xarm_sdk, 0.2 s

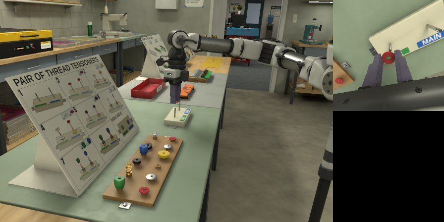R 670 -326 96, 0 0 -100, -54 -84 -1, 22. Camera 781 711 399, -7 -94 -32, -100 7 3
arm.set_servo_cartesian([670.4, -325.9, 95.8, -179.7, -0.1, -32.4])
arm.set_gripper_position(171)

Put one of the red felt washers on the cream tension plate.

arm.set_servo_cartesian([670.2, -330.2, 81.9, -179.9, -0.2, -32.4])
arm.set_gripper_position(124)
